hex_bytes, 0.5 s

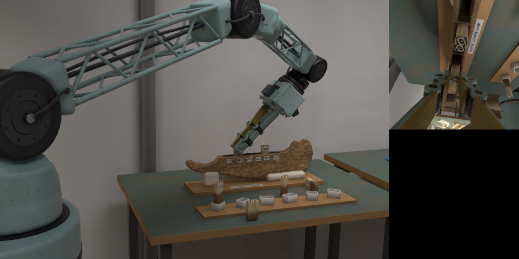R 149 374 1569, -66 73 -19, 29 1 -96, 17. Base. Camera 516, 0 20 98, 100 -1 0

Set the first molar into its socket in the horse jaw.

80A80080A800800800C53800800800
